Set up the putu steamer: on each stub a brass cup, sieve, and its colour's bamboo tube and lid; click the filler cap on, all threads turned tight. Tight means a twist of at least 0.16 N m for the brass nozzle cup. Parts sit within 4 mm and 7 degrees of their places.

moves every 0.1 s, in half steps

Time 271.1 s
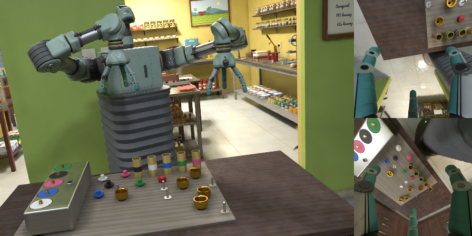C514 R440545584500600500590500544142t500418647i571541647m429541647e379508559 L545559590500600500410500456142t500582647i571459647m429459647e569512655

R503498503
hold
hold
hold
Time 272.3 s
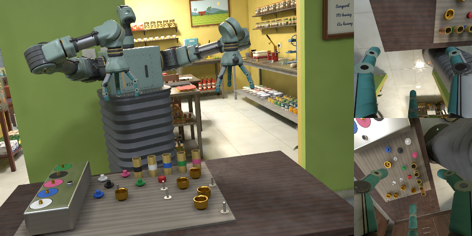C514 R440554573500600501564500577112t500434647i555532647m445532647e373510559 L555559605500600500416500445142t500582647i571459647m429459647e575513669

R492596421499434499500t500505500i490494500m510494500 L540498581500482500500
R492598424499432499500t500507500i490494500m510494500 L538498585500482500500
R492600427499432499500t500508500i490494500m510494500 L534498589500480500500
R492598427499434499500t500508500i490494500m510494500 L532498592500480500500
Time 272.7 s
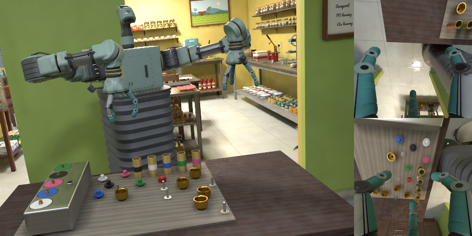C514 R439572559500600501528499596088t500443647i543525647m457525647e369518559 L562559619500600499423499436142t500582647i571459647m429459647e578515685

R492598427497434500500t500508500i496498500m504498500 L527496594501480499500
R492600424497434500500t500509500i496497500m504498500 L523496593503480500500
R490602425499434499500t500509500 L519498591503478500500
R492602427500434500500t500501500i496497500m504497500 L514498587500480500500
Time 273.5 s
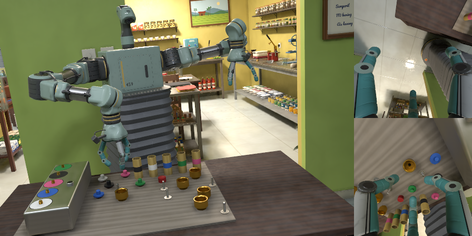C514 R436609533500600501450499586056t500460646i529517645m471517645e371534557 L568559650500600499441499419142t500582647i571459647m429459647e577521715

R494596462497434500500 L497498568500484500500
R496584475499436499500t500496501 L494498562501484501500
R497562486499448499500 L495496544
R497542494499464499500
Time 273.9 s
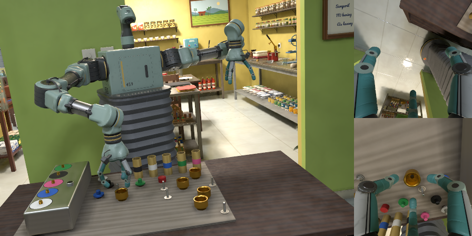C514 R436624529499600500422499563069t500457647i537521647m463521647e375542557 L568559659499600499447499415142t500582647i571459647m429459647e575525725

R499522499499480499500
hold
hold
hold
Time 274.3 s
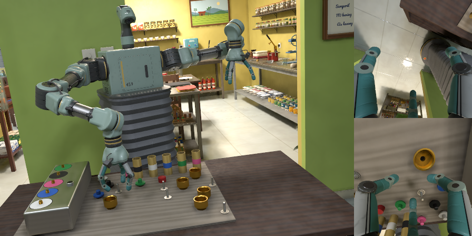C514 R436626528500600500419500558069t500457647i537521647m463521647e376543557 L568559659499600500448500415142t500582647i571459647m429459647e574525725

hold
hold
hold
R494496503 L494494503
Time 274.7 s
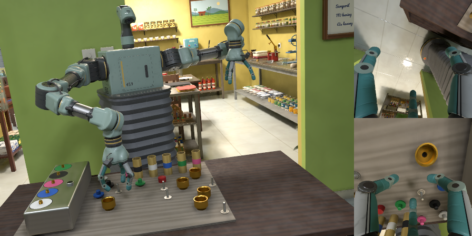C514 R436626529500600500419500558069t500457647i537521647m463521647e376543557 L568559660499600500448500415142t500582647i571459647m429459647e574525725

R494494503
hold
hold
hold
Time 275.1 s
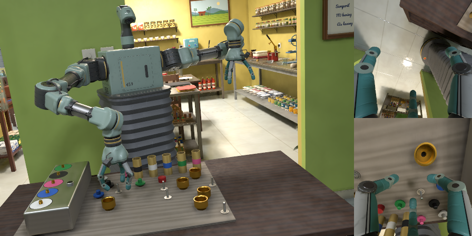C514 R436625529500600500419500558069t500457647i537521647m463521647e375543557 L567559660499600500448500415142t500582647i571459647m429459647e574525725

R496484499500482500500 L499496501
R493470493500464500500
R484456477500446500500
R474454457500438500500
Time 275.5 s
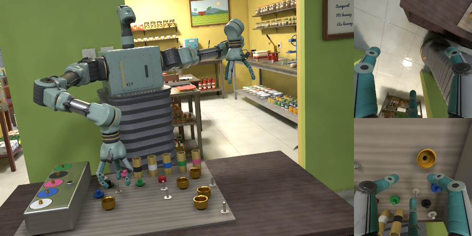C514 R434620526500600500408500538069t500457647i537521647m463521647e375540557 L568558660499600500448500415142t500582647i571459647m429459647e574525725

R462468438500434500500
R458490431500432500500
R464518442500432500500
R476536458500436500500
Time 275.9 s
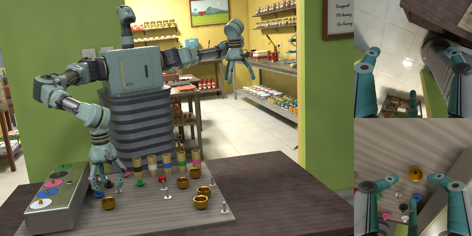C514 R429619516500600500400500504069t500457647i537521647m463521647e375537557 L567558660499600500448500415142t500582647i571459647m429459647e574525725

R485540481500450500500
R491530492499468499500
R497516500499484499500
R499506501
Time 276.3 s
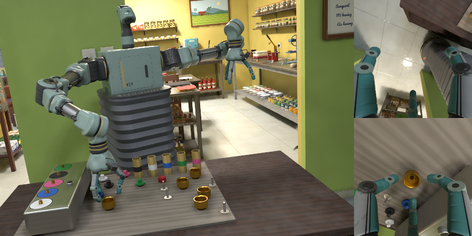C514 R427625513500600500402500480069t500457647i537521647m463521647e377540557 L568558660499600500448500415142t500582647i571459647m429459647e574525725

hold
hold
R502508504t500504500i496498500m504498500
R504520504t500505500
R504528504t500505500i496498500m504497500
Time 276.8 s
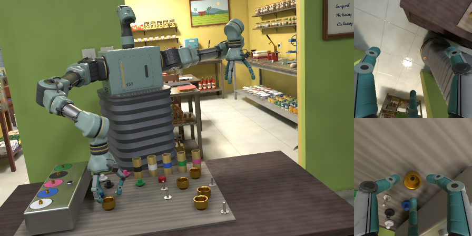C514 R428627513500600500402500479064t500460647i535520647m465520647e378542557 L567558660499600500448500415142t500582647i571459647m429459647e574525725

R501530501t500505500i496498500m504497500
R499526501t500505500i496498500m504497500
R497518503t500505500i496497500m505498500
R497510503t500505500i496497500m505498500
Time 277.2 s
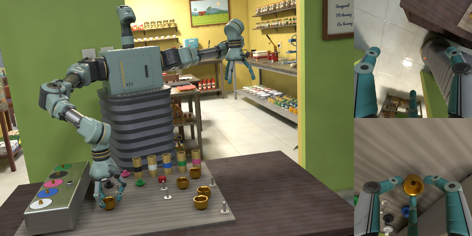C514 R428632513500600500402500479054t500465647i531518647m469517647e379545557 L568558660499600500448500415142t500582647i571459647m429459647e574525725

Rt500505500i496498500m504498500
Rt500505500i496498500m504497500
Rt500505500i496498500m504497500
Rt500502500i496498500m504497500
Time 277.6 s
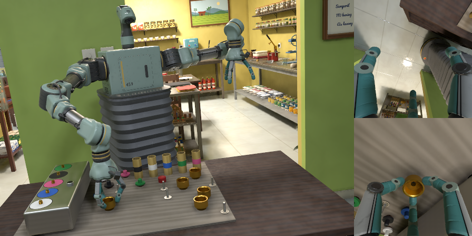C514 R428633513500600500402500479043t500471647i527515647m474515647e379545557 L567558660499600500448500415142t500582647i571459647m429459647e574525725

R499494501500498500500t500504498i495497498m505497498
R499478501500492500500t500510496i488493495m512493495
R496456502500486500500t500516494i481489491m520489491
R487424496500474500500t500517493i480488490m521488490
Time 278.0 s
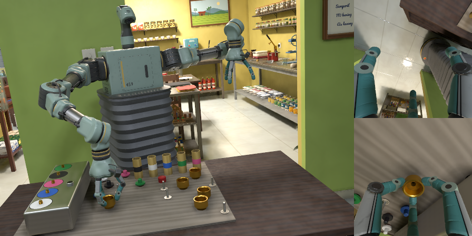C514 R428630513500600500403500475040t500473646i525515646m475514646e379543557 L568558660499600500448500415142t500582647i571459647m429459647e574525725

R473400491500466500500
R451388479500458500500
R432392470500456500500i481488491
R412408459500456500500
